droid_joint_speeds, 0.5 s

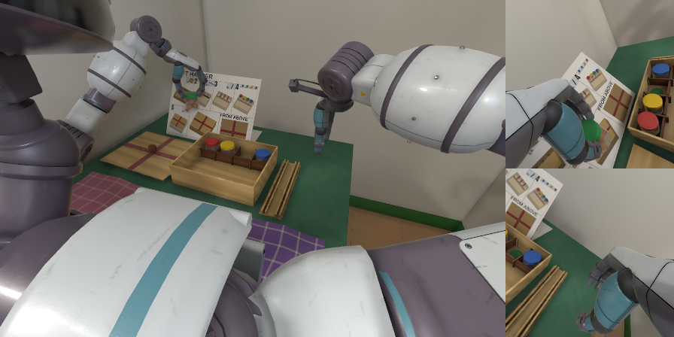R joints 151 69 -107 126 -109 72 -119, 670 -281 1021, 0 0 -100, 100 -1 0, 56, tips 22 20 154, 30 96 155, 6 96 155. L joints 96 32 -26 84 65 -95 -15, 872 239 1030, 0 0 -100, -71 70 0, 45, tips 22 -24 153, 30 -88 154, 6 -92 154. Torso joints 338. Base. Camera 28 -269 1376, 77 23 -60, 29 -96 1

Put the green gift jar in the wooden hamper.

[0.00, 0.00, 0.00, 0.00, 0.00, 0.00, 0.00, 0.53, 0.000, 0.000, 0.000, 0.000, 0.000, 0.000, 0.000, 0.000, 0.000, 0.01, -0.04, -0.04, -0.04, 0.16, -0.04, -0.23, 0.75, 0.000, 0.000, 0.000, 0.000, 0.000, 0.000, 0.000, 0.000, 0.000, 0.001, 0.000, 0.000, 0.000]
